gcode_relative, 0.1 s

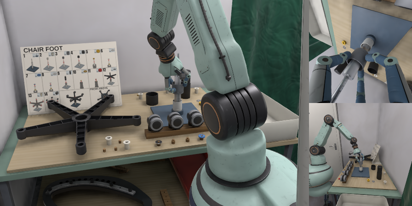R -59 -512 158, -34 -33 -88, 92 -32 -23, 44, tips 0 -34 146, 19 11 143, -29 18 147. Base. Camera 294 576 581, -21 -89 -40, -97 24 -2

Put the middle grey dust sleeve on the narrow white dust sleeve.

G91 G1 X0.0 Y0.2 Z-8.2 A0.0 B0.0 C0.0 S28.5
